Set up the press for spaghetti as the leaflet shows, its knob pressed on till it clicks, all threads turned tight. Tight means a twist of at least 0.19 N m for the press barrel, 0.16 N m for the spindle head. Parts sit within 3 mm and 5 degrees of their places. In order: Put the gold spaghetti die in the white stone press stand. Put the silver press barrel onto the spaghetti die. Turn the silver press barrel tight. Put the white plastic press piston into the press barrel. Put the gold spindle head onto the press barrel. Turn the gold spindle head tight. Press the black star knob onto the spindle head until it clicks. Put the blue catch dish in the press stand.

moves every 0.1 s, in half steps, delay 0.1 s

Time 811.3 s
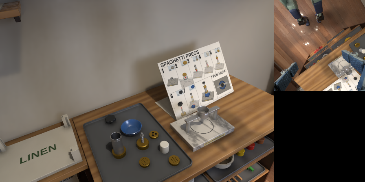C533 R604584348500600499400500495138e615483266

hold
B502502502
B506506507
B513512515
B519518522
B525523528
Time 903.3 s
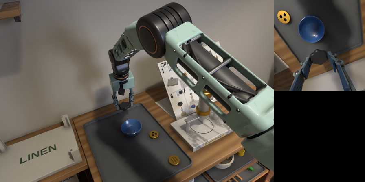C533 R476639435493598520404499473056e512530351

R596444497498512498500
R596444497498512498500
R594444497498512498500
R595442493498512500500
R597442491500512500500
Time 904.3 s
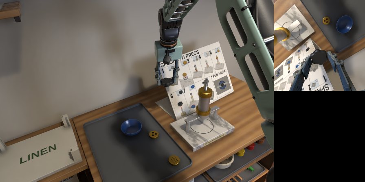C533 R529606430499598521400499496056e538499336

R586442462498512500500
R583444452498512498500
R579446444498510498500
R573450438500510500500
R571456440500510500500
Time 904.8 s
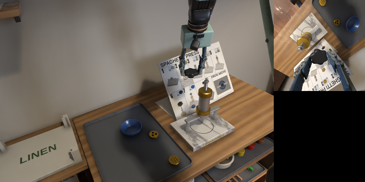C533 R549593419501598521400499505056e546491324

R557474451498508498500
R536492466
R517502483
R506502494
hold
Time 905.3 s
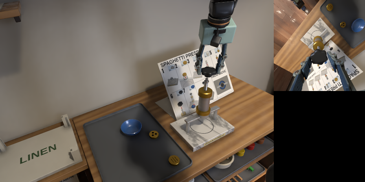C533 R560588409502598521400500510056e553486313

hold
hold
R498504502
R498508506
R498510508
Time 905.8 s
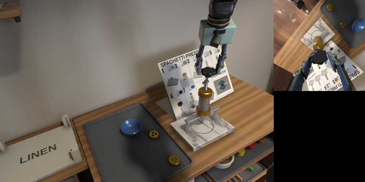C533 R560589409502598521400500510056e552486313

R500510506
R500510502
R500510500
R500510500
R500512500
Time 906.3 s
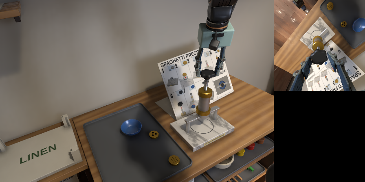C533 R560591410502598521400500509056e552487315

R500512500
R500512500
R500510500
R500510500
R500500500
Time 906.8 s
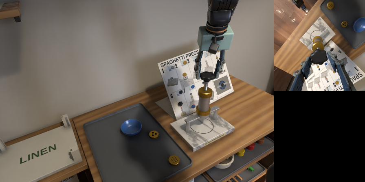C533 R560594410502598521400500510056e551487316

hold
hold
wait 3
R500502500
R500508500
R498512500
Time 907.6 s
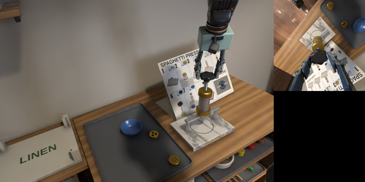C533 R560594410502598521400500510056e551487316

R498518500500500502500
R500522500
R498526500
R498530502
R500502504
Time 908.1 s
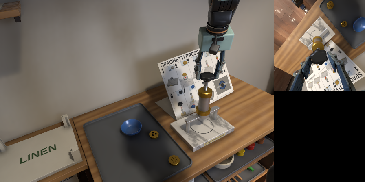C533 R560594410502597522400500510056e551487317

R500502502498500500500
hold
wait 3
R500498502
R500496502
hold
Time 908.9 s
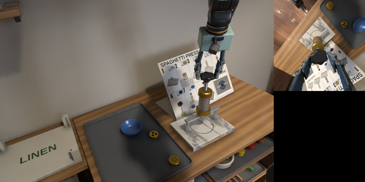C533 R560594410502598521400500510056e552487316

hold
R500500500
hold
hold
hold
R500500500500500500519
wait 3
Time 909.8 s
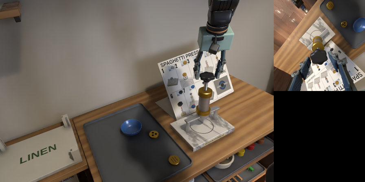C533 R560594410502598521400500510069e552487316

hold
hold
R500492500
R500474500
R496458508498498502500
R487450523496496508500
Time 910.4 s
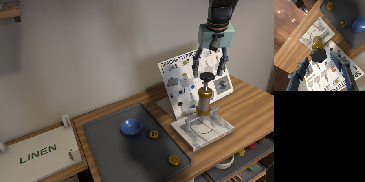C533 R560590410501598521400500509075e552486315

R476464547493494510492
R464502570491492512500
R452540582491490514486
R442560581493490514500
R435568565493492514490
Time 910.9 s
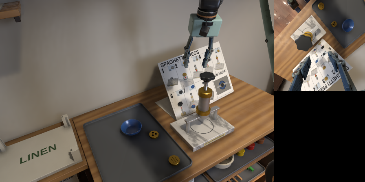C533 R549591428489599513401489502059e549496335

R426572540495492514500
R419578520495492514491
R416576502495492514500
R415574487495492514491
R415574477495492516500
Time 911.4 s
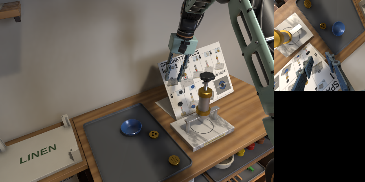C533 R530609433478597506403478496042e546506347

R415572470495492516491
R420570468495492516500
R418570466495492514491
R420574468495492514500
R425576470495492514496
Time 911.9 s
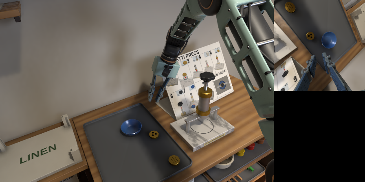C533 R507629424465594498407465491022e543513353

R439580475497496510500
R453576479500498506500
R471562486
R490542495500500502500
R498520500
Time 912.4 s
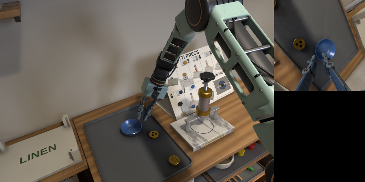C533 R494649418459591495410459488019e539524360

hold
hold
R498514496e490506501
R494530496500502500497e490516507
R490542495500502500497
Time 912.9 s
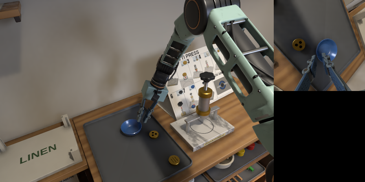C533 R494651418459591495410458489020e539525361

R492540498
R494532498
R494520500
R498510500
hold
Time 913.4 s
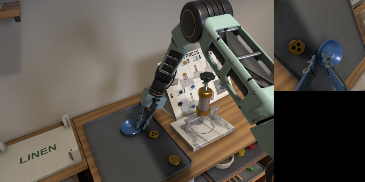C533 R492660418459591495410458489016e538531364

R500500500
R500500500500500500484
hold
hold
hold
hold
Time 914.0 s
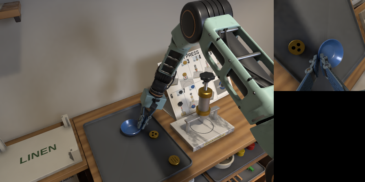C533 R492660417459591495410458489006e538531364

hold
hold
hold
R500482500
R502462498500502500500
R509448484500506500500
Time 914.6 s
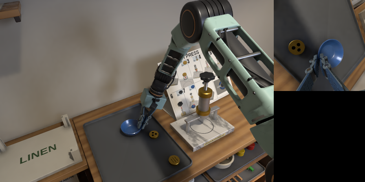C533 R492657418459591496410458490006e538528362

R518446467498510498500
R531460442498514498500
R542476418498516500500
R549492406500516500500
R549498408498514500500
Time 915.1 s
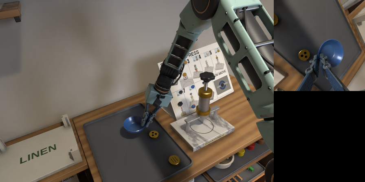C533 R499648406459591500409459499006e542514353

R549500406498514500500
R551500409498514498500
R555502409498514498500e552468469
R559502415498514500500e565476473
R570502422498516502500e583482474
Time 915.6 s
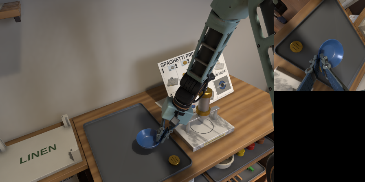C533 R513647381461592506409461512006e556502344

R580500432498516502500e593490475
R589502453498514500500e586494472
R595502477498514500500e561496473
R598504507500514502500e533496482
R596502531500514500500e514498493
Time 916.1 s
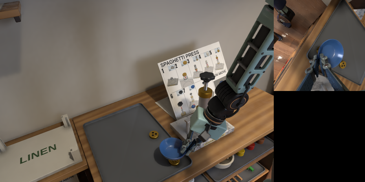C533 R538647366462592512413460527006e580499336

R596502547500516500500e508504500
R591502555500516500500e512510509
R585508555500512500500
R577516554500508498500
R557516553
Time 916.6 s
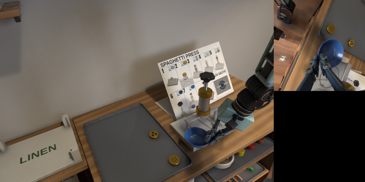C533 R560648378462591516417459537006e583501338

R537510550
R526504545
R518502541
R514500539
R512500541
